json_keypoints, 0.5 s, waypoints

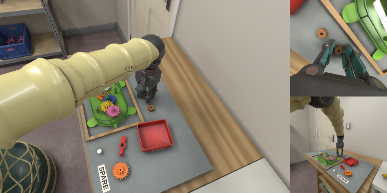R 898 -216 38, 0 0 -100, -40 92 0, 32. Camera 668 -559 594, 32 49 -81, 88 -48 6
{"arm": {"points": [898.1, -215.5, 157.6, 909.0, -239.5, 37.6, 888.0, -191.7, 37.5]}}

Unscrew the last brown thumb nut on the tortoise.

{"arm": {"points": [893.7, -212.4, 195.9, 897.5, -238.5, 75.9, 890.7, -186.6, 75.9]}}
